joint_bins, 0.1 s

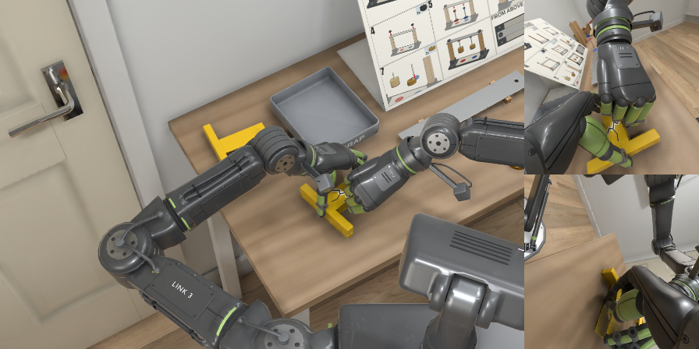R joints 96 22 -97 98 126 -45 -84, 412 94 825, 30 37 -88, -70 71 6, 0, tips 14 38 123, 16 59 125, 6 45 64, -10 42 57, -22 41 52. L joints 79 56 -73 115 93 -60 12, 430 117 829, -15 -17 -97, -66 75 -3, 96, tips 18 13 123, 21 -110 122, 4 -106 125, -12 -102 122, -28 -101 104. Torso joints 237. Base. Camera -382 176 2139, 55 6 -84, 2 -100 -6

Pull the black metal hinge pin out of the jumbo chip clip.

128 129 128 131 127 129 129 0 128 128 128 128 128 128 128 128 128 128 128 128 128 128 128 128 128 128 128 128 128 128 240 127 129 128 128 128 128 128 127 128 128 128 128 128 128 128 128 128 128 128
